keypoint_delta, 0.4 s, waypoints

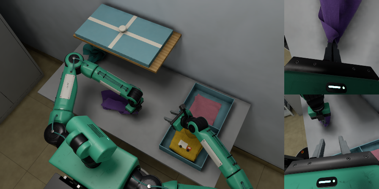R 49 1220 574, -60 59 55, 68 1 73, 40. L -156 1380 690, -11 99 6, 65 2 76, 2. Base. Camera 1452, -7 86 50, 100 8 0

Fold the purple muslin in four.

R500501499501498501501498501 L538538478493499498499499505 B500500500
